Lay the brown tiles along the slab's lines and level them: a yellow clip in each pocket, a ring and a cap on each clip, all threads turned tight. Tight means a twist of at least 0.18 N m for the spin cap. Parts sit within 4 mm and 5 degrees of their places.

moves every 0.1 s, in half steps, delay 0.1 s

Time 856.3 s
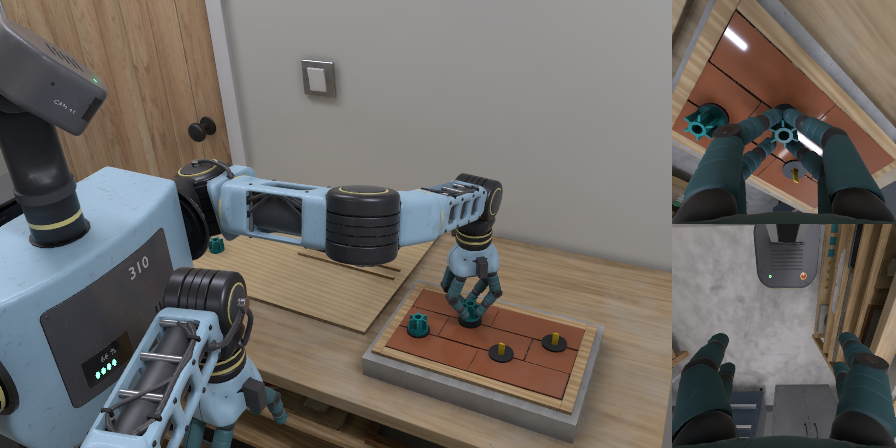C532 R460658381500600500547500588112t519434631i519566631m481566631r481434631e435614310 L547688481499600501598500520000t519507631i519490631m481484631r481510631e500609425

L498500499500582500500t500493496i500512494m500514495r500489494
L496500500500616500500t500490495i500517492m500517493r500484492e501492503
L496500500499640502500i500516492m500511495r500486493
L496498500499650502500m500506497r500488494e500482504
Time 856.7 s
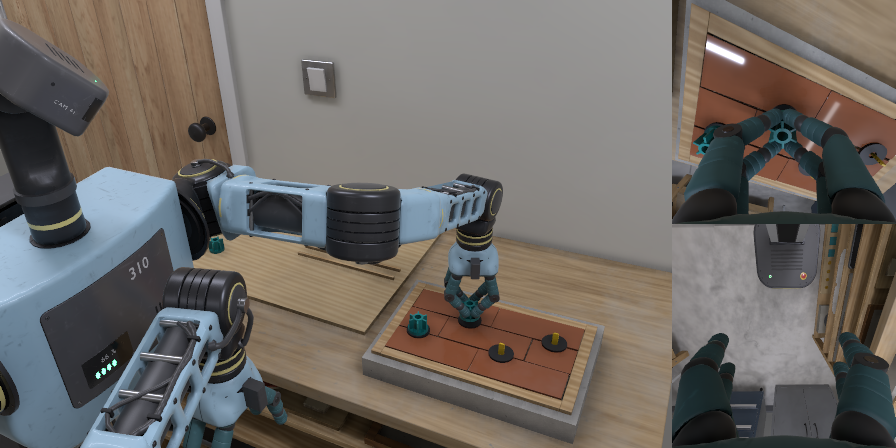C532 R460658381500600500547500588112t519434631i519566631m481566631r481434631e435614310 L547688481500600501598501481000t519505630i519491630m481492629r481507630e500608426

L496498500499654502500m500505498
L496498500500654500500
L496498500499654502500e502486508
L496498500499654502500
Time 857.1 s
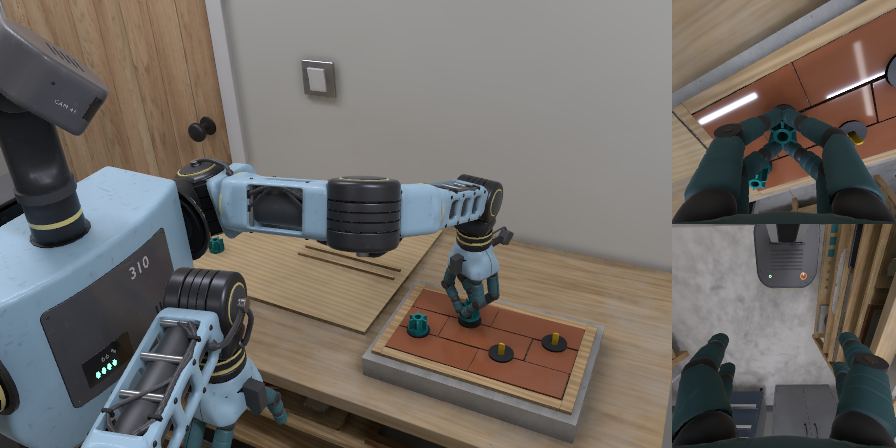C532 R460658381500600500547500588112t519434631i519566631m481566631r481434631e435614310 L547689481499600501549501413000t519505630i519492630m481491629r481506630e500605427

L496498502499654502500e505482515
L496498502499656502500
L496498502499656502500e504482514
L496498502499654502500
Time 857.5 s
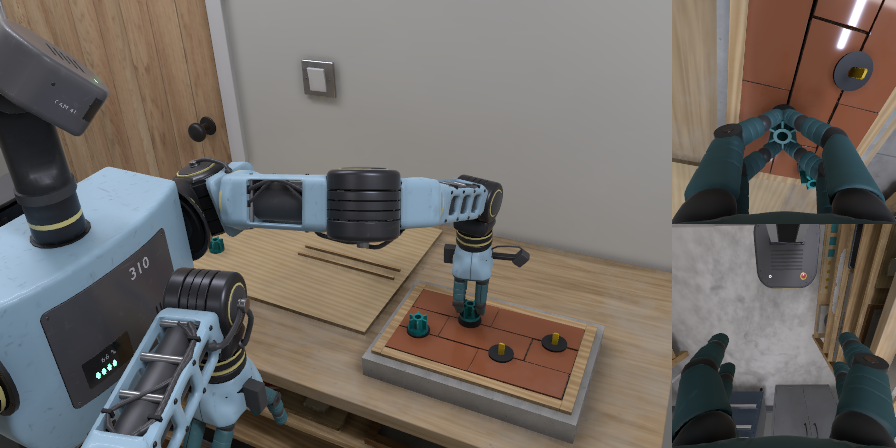C532 R460658381500600500547500588112t519434631i519566631m481566631r481434631e435614310 L547689481500600501463501407000t519505630i519492630m481491629r481506630e500602428

L496498502499654502500e502480513
L496498502499654502500
L496498502501654503500e503478515
L499498502502654501500
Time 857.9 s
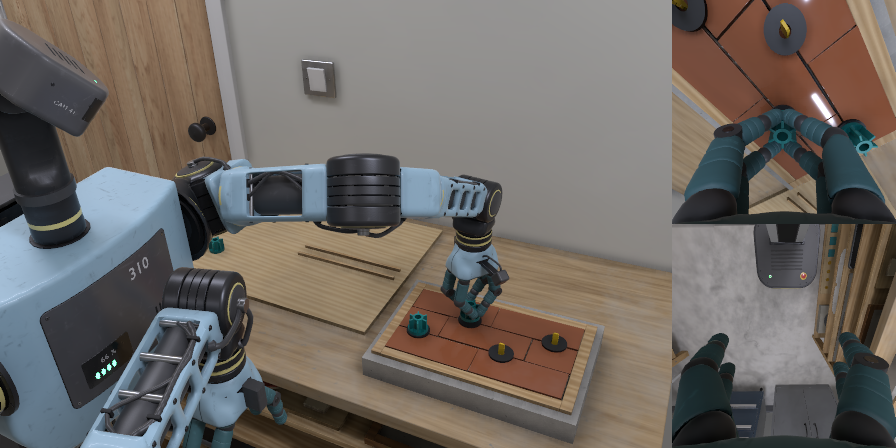C532 R460658381500600500547500588112t519434631i519566631m481566631r481434631e435614310 L547689481500600500404500471000t519505630i519492630m481491629r481506630e501599430

L499498502500654500500e502474520
L499498502499656502500
L499498502499656502500e502474524
L499498502500654500500t500491495i500516492m500505498r500489495
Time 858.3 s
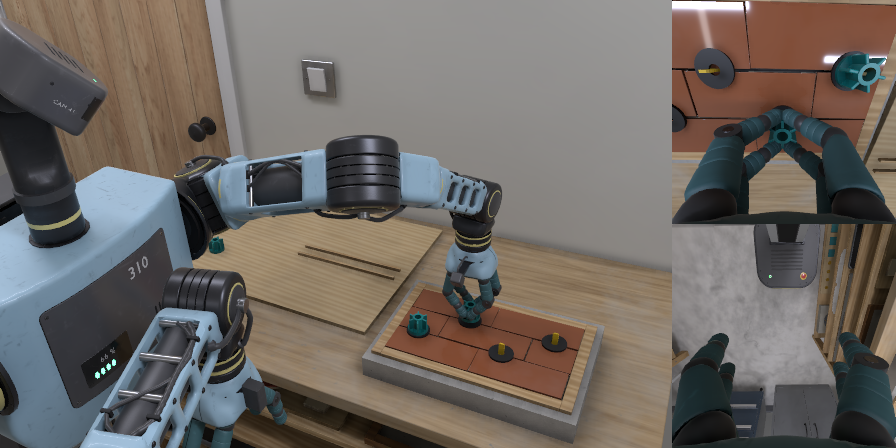C532 R460658381500600500547500588112t519434631i519566631m481566631r481434631e435614310 L547689481500600501412499547000t519505630i519492630m481491629r481506630e501595433

L497498501500646500500e501472526
L497498501500634500500t500492496i500514493r500491496
L498498499502608501500t500497498i500506497m500502499r500497498
L498498499500582500500t500501500i500499500m500499500r500501500
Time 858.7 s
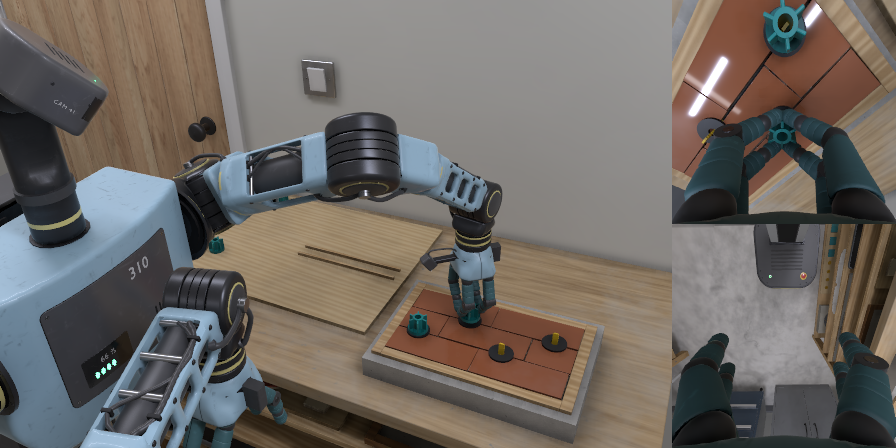C532 R460658381500600500547500588112t519434631i519566631m481566631r481434631e435614310 L547689481500600501488499599000t519505630i519492630m481491629r481506630e501590437

L498498499500556500500t500503500i500497500m500497500r500503500
L498498499500536500500t500505500i500496500m500495500r500504500
L498498499500510500500t500514501i500489500m500487501r500512500
L497498498500486500500t500512501i500488500m500484501r500512500e500502500
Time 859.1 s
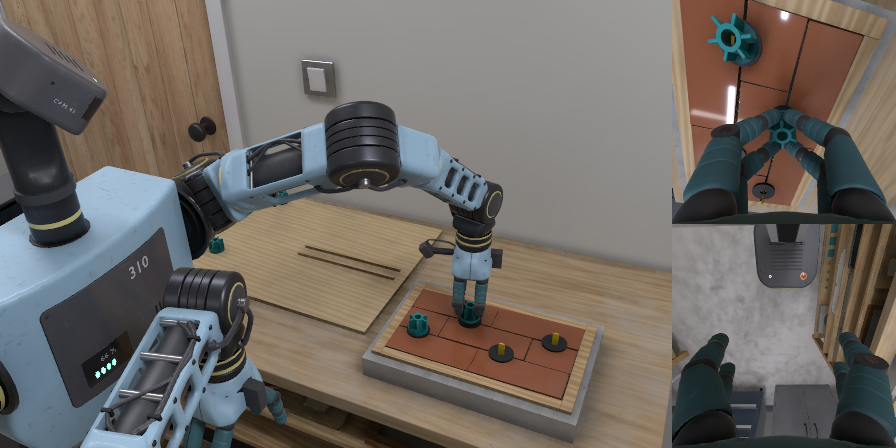C532 R460658381500600500547500588112t519434631i519566631m481566631r481434631e435614310 L547689481500600501526499597002t519507630i519489631m481489629r481508630e501588439

L496498500500450500500t500510501i500492500m500484501r500509501
L496498500501416498500t500503500i500498500m500494501
L497498501501384498500m500503501e501524475
L498498499501364498500m500507500
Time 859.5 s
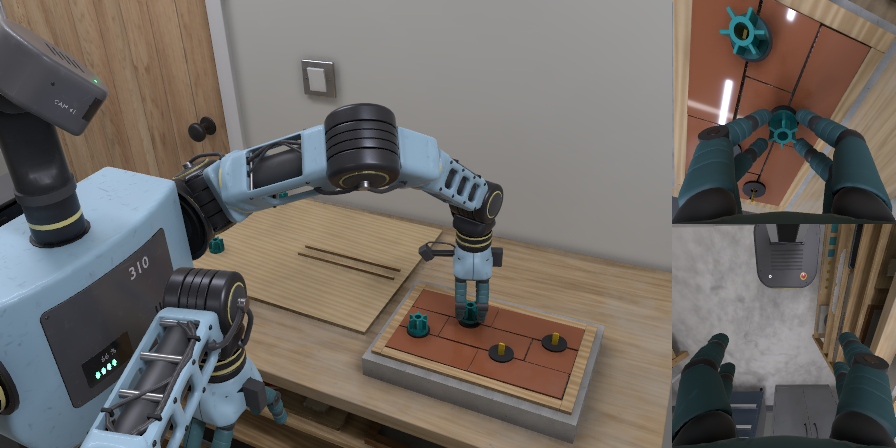C532 R460658381500600500547500588112t519434631i519566631m481566631r481434631e435614310 L547689481499600501507499600025t519520631i519479631m481473631r481519631e501589438

L498496499501352498500m500506500
L497496498501348498500e500530477
L496498500501346498500
L496498500501346498500
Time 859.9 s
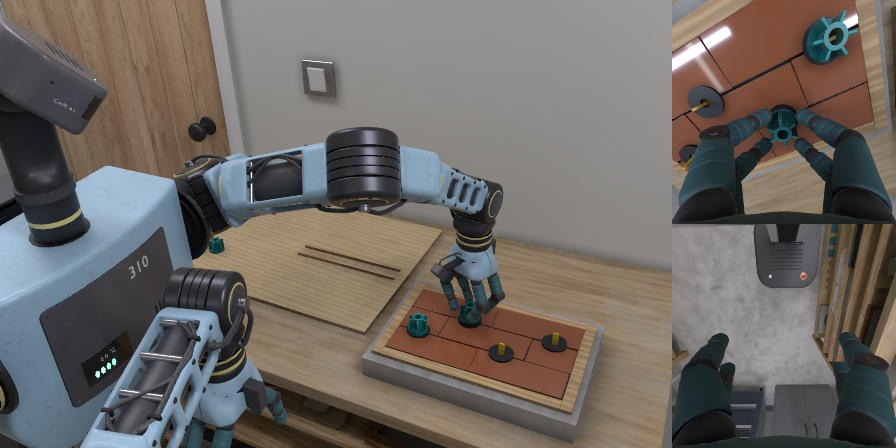C532 R460658381500600500547500588112t519434631i519566631m481566631r481434631e435614310 L547689481499600501432499574024t519520631i519480631m481479631r481520631e501594433

L497498501501346498500e500526484
L498498499499346497500
L498498499499346497500
L498500499501346498500e500524488
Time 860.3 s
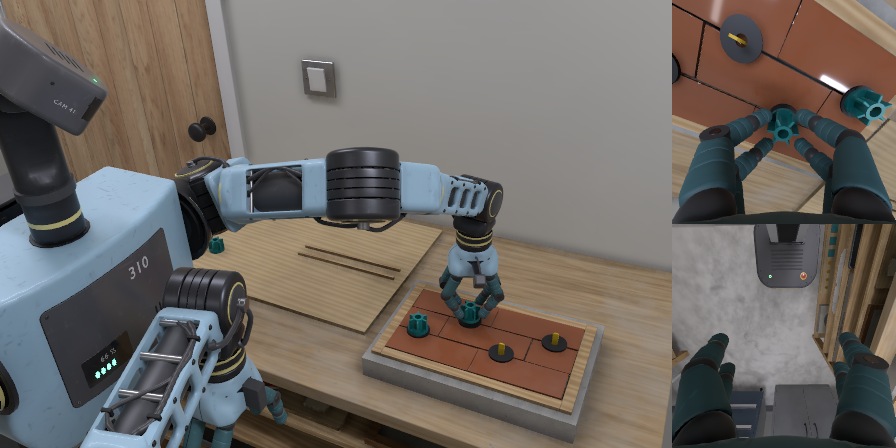C532 R460658381500600500547500588112t519434631i519566631m481566631r481434631e435614310 L547689481499600501400499494024t519520631i519480631m481480631r481520631e501598430

L498498499501346498500
L497498501501346498500e499520490
L497498501502346497500e500516493
L497500501501346498500
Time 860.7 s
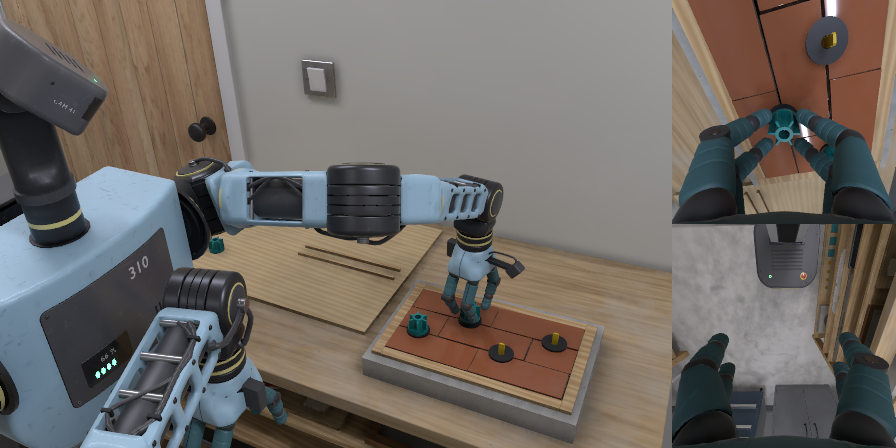C532 R460658381500600500547500588112t519434631i519566631m481566631r481434631e435614310 L547689481499600501434500425024t519520631i519480631m481480631r481520631e501602428

L498498499501346498500
L497498498501346498500e498516492
L497498498501346498500
L498498499501346498500
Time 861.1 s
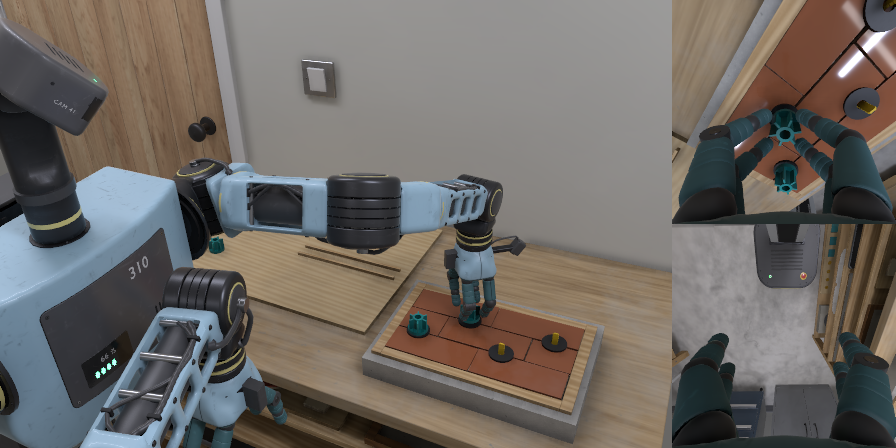C532 R460658381500600500547500588112t519434631i519566631m481566631r481434631e435614310 L547689481499600501527501404024t519520631i519480631m481480631r481520631e500605427

L497498501501346498500e500516496
L497500501501346498500
L497498501501364498500e499506497
L497498501501386498500t500497500i500503500m500503500r500497500
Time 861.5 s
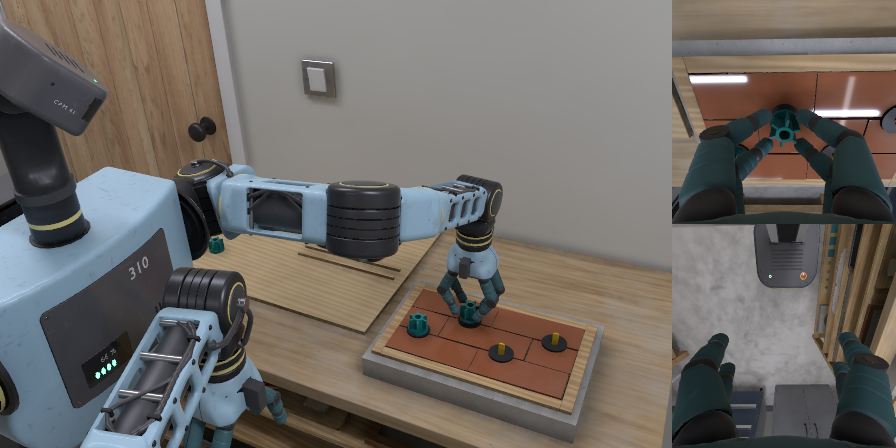C532 R460658381500600500547500588112t519434631i519566631m481566631r481434631e435614310 L547689481499600501587501451024t519520631i519480631m481480631r481520631e500607426

L498498499501420498500t500496500i500504500m500504500r500495500
L497500498500448500500t500496500m500504500
L497500498500472500500t500496500i500504500m500504500r500495500
Lt500496500i500504500m500505500r500495500
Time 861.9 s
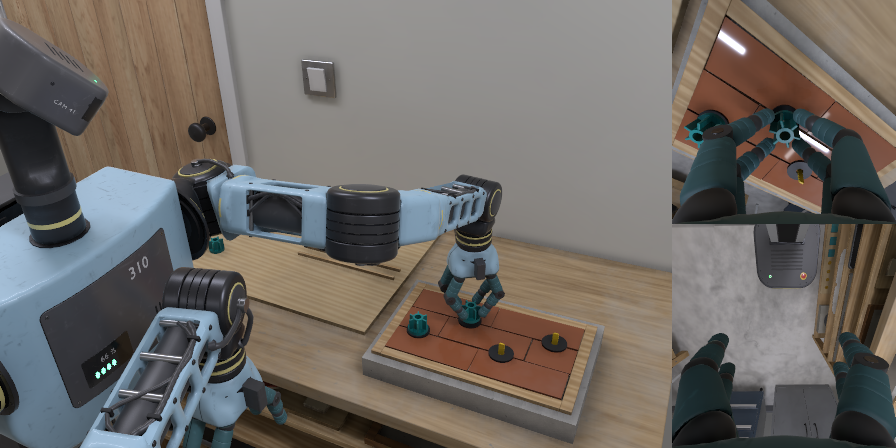C532 R460658381500600500547500588112t519434631i519566631m481566631r481434631e435614310 L547689481500600501599500512019t519517631i519482631m481482631r481517631e500608425

Lt500496500i500504500r500495500
Lt500495500i500504500m500499500r500495500
Lt500495500i500504500m500499500r500501500
Lt500495500i500504500
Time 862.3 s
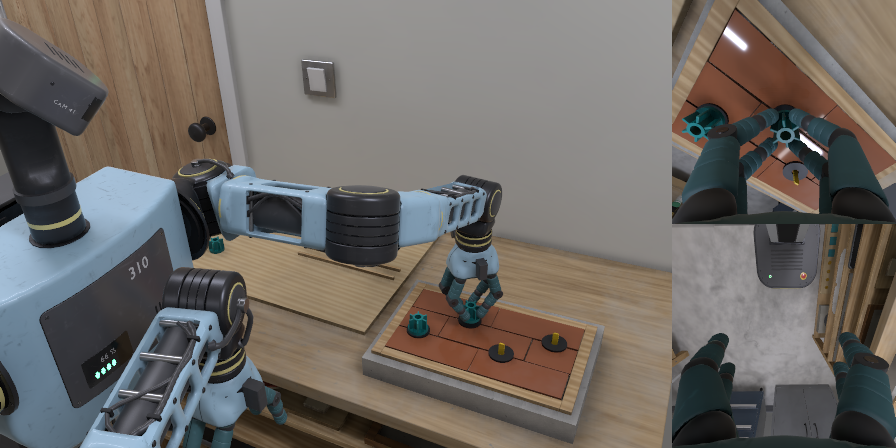C532 R460658381500600500547500588112t519434631i519566631m481566631r481434631e435614310 L547689481499600501598500520010t519513631i519487631m481485631r481513631e500609425

Lt500495500i500504501r500502500
L497498501500518500500t500495500i500504501
L497498501500540500500t500498500i500505500
L497498501500578500500t500497498i500505497m500507498r500494498e501492503
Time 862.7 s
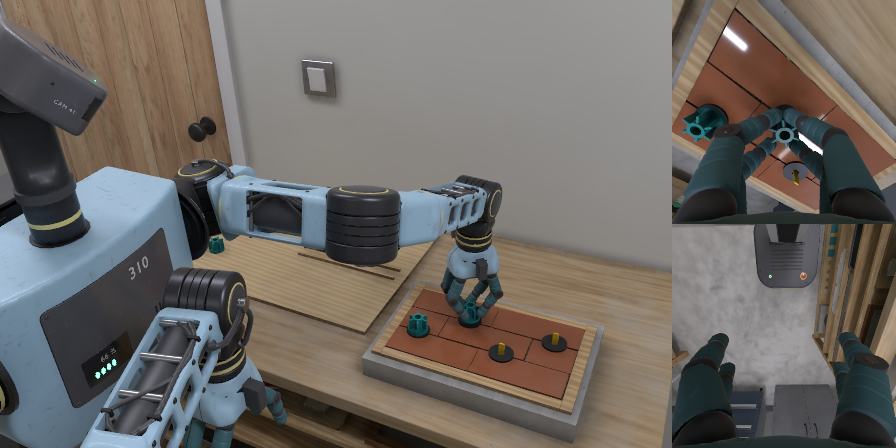C532 R460658381500600500547500588112t519434631i519566631m481566631r481434631e435614310 L547689481499600501598500518000t519507631i519490632m481484631r481513631e500609425

L498500499500614500500t500494496i500511493m500513495r500488495
L498500499499638502500t500493496i500512493m500513495r500487495e501486505
L498498499499650502500t500492496i500513493m500512495r500488495
L497498501499654502500t500491496i500515493m500505498
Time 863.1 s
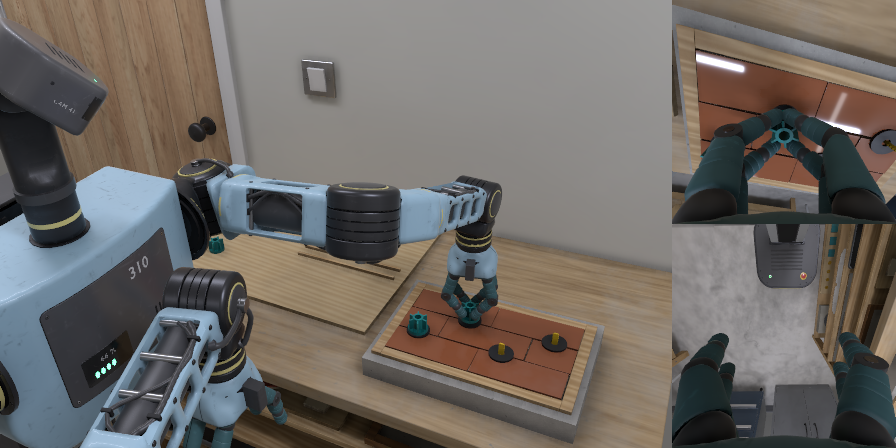C532 R460658381500600500547500588112t519434631i519566631m481566631r481434631e435614310 L547689481500600501593501463000t519506630i519492630m481491629r481509630e500607426

L496496500499654502500i500516492m500505498r500490495e502484508
L496496500499654502500
L496496500499654502500
L497498501499656502500t499491495r500491496e502486508
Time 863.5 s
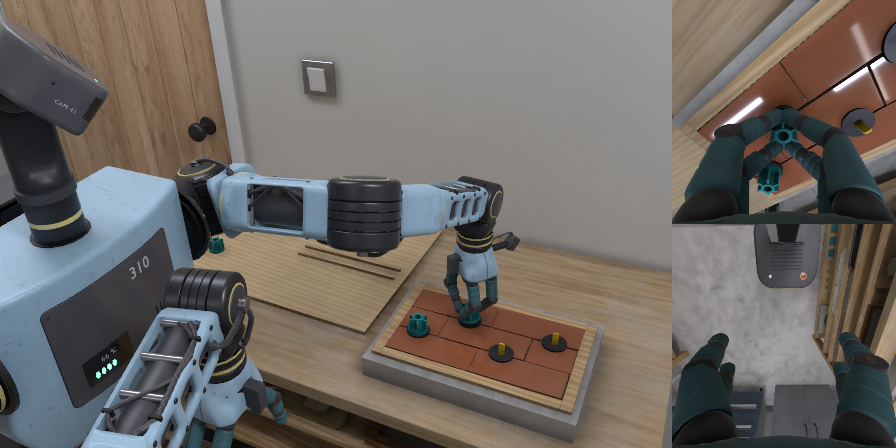C532 R460658381500600500547500588112t519434631i519566631m481566631r481434631e435614310 L547689481499600501531501405000t519505630i519492630m481492629r481508629e500605427

L496498500499656502500
L495498501499654502500e501480510
L495496501499654502500
L496496502499654502500
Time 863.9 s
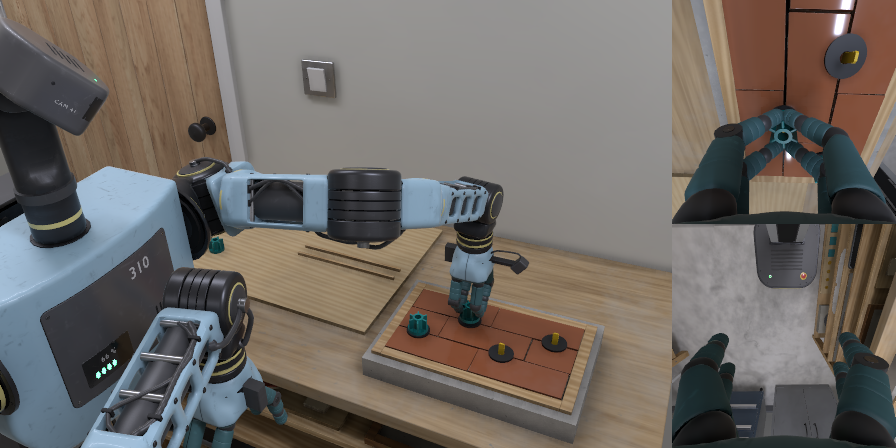C532 R460658381500600500547500588112t519434631i519566631m481566631r481434631e435614310 L547689481499600501454501411000t519505630i519492630m481492629r481508629e501603428

L496498502499654502500e503478515
L497498501499654502500
L497498501499654502500t500491496m500504499
L497498501499656502500e502478517
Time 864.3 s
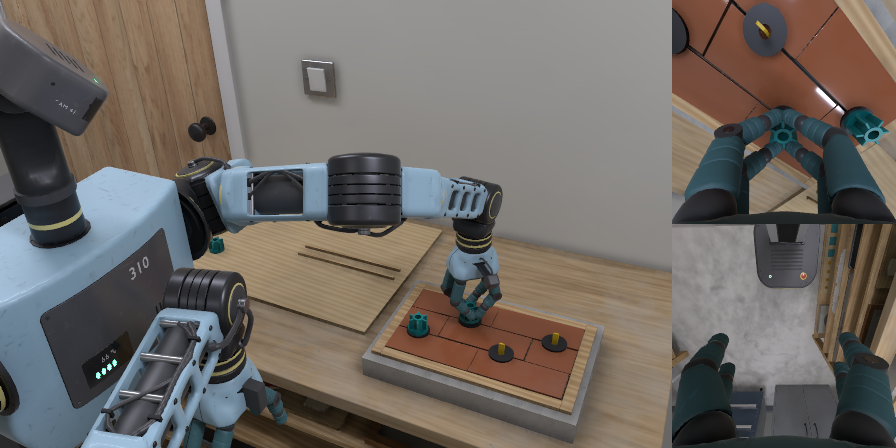C532 R460658381500600500547500588112t519434631i519566631m481566631r481434631e435614310 L547690481500600501400500491000t519505630i519492630m481492629r481507629e501599430

L497498501499656502500
L497498501499654502500
L499498502500654500500e501474522
L499498502500646500500
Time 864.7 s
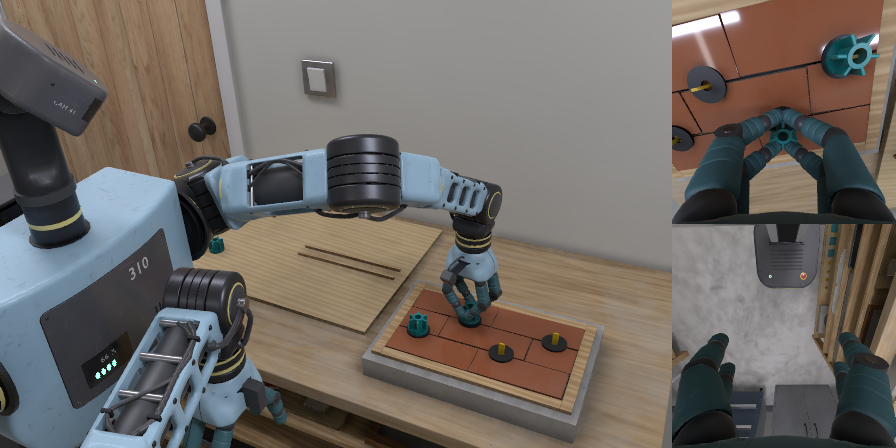C532 R460658381500600500547500588112t519434631i519566631m481566631r481434631e435614310 L547690481499600500431499572000t519505630i519492630m481492629r481507629e501595433

L498498499500636500500t500492496i500515492r500493497e501472526
L497498501502612501500t500496498i500507497m500502499r500497498
L498496499502586501500t500501500i500499500m500499500r500501500
L497496501500558500500t500503500i500497500m500497500r500503500
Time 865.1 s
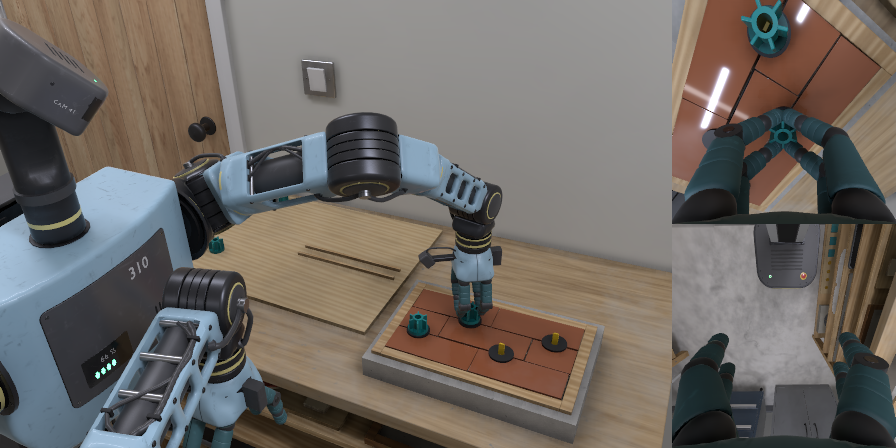C532 R460658381500600500547500588112t519434631i519566631m481566631r481434631e435614310 L547690481500600501503499600000t519505630i519492630m481492629r481507629e501590437

L498496499500536500500t500505500i500496500m500495500r500504500
L497498498500512500500t500513501i500490500m500488501r500511501
L497498498500490500500i500489500m500485501
L496498500500454500500t500509501i500492500m500485502
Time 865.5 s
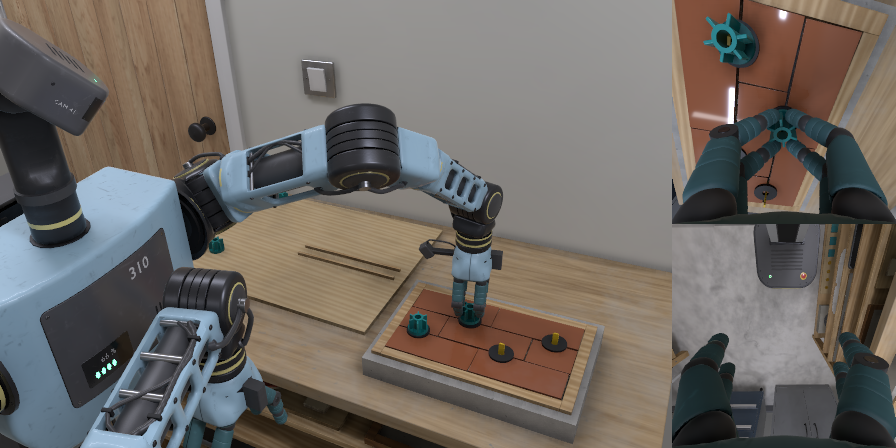C532 R460658381500600500547500588112t519434631i519566631m481566631r481434631e435614310 L547690481500600501529499596008t519511630i519487631m481488629r481512630e501589439

L496498500500420500500i500497500e502518485
L497498501501388498500m500501501
L498500499501366498500e500526477
L498500499501354498500m500505500
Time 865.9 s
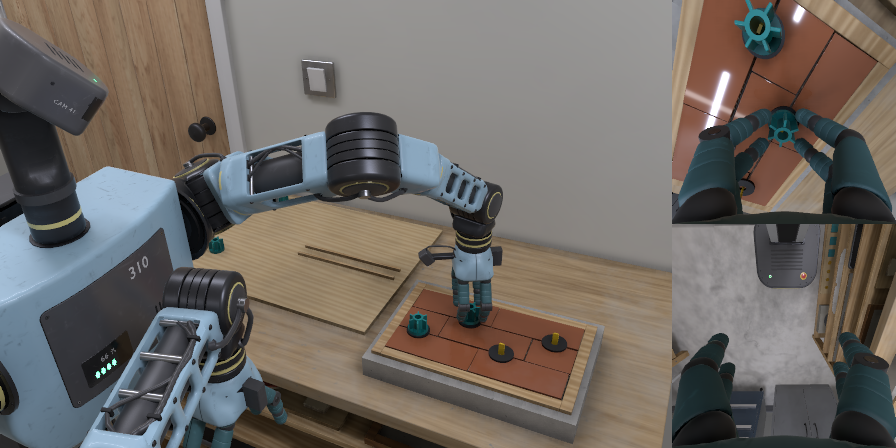C532 R460658381500600500547500588112t519434631i519566631m481566631r481434631e435614310 L547690481499600501492499600024t519520631i519479631m481475631r481520631e501591436

L498500499501348498500m500503500
L498498499501346498500e499526481
L498498499501346498500
L497498501499346497500
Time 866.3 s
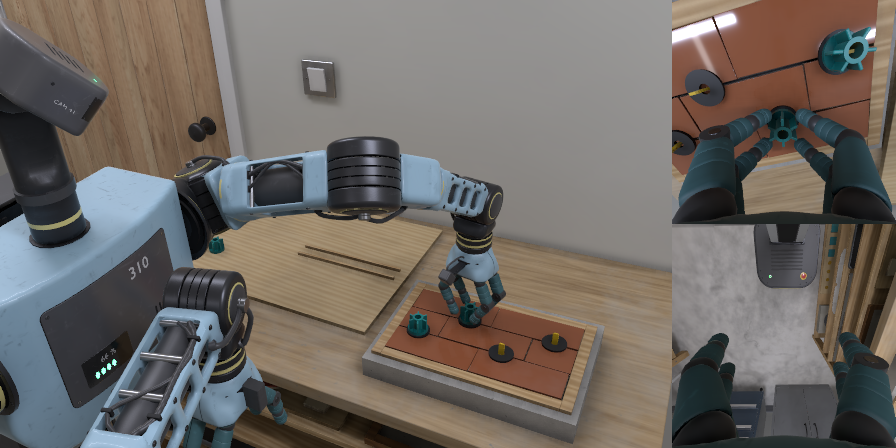C532 R460658381500600500547500588112t519434631i519566631m481566631r481434631e435614310 L547690481499600501419499559024t519520631i519479631m481479631r481520631e501596432

L497498501499346497500e499524486
L496498500501346498500
L497498498501346498500e498520487
L497498498501346498500
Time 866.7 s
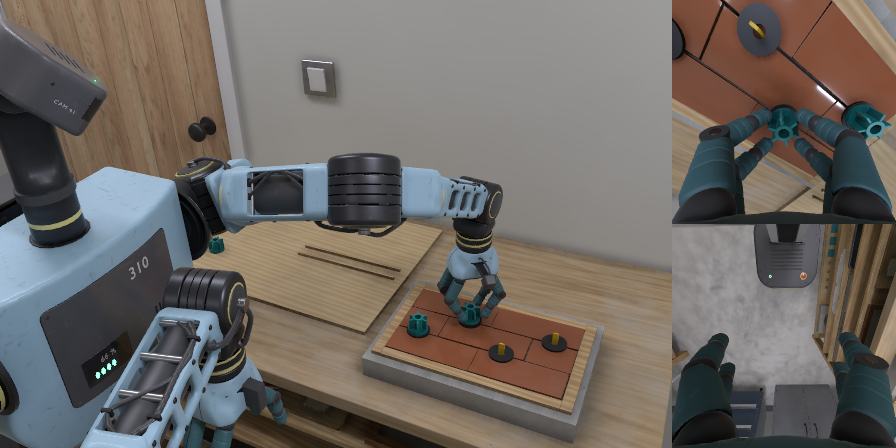C532 R460658381500600500547500588112t519434631i519566631m481566631r481434631e435614310 L547690481499600501403499474024t519520631i519479631m481480631r481520631e501600430

L498498499502344497500e499518490
L497500501501344498500
L497498501501346498500
L498498499501346498500e498516492
